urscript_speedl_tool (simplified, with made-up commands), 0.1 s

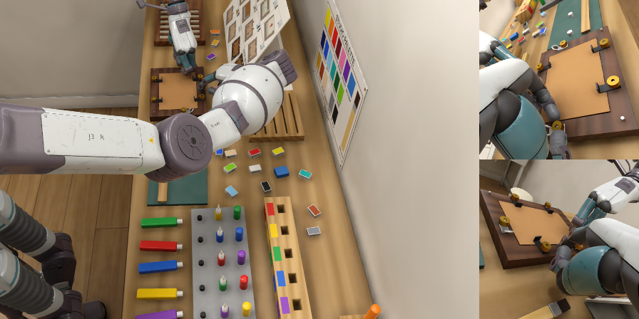R -9 975 1052, -17 98 14, -75 -22 63, 0, tips 44 96 117, 40 136 150, 7 50 80. L -140 966 1180, 0 100 -1, -45 1 89, 6, tips 25 -39 133, 27 -77 136, 9 -54 92. Base. Camera 988, 3 76 64, 100 -4 0

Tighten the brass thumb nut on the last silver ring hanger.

right: speedl(in_tool([0.000, 0.000, 0.000, 0.00, 0.00, 0.00]), a=5)
right: rq_move(255)
right: set_thumb([0.000, 0.000, 0.000])
right: set_index([0.000, 0.000, 0.000])
right: set_middle([0.000, 0.000, 0.000])
left: speedl(in_tool([0.000, 0.003, 0.005, -0.03, 0.01, -0.73]), a=5)
left: rq_move(242)
left: set_thumb([0.000, 0.000, 0.000])
left: set_index([0.000, 0.000, 0.000])
left: set_middle([0.000, 0.000, 0.000])
set_base([0.000, 0.000, 0.00])
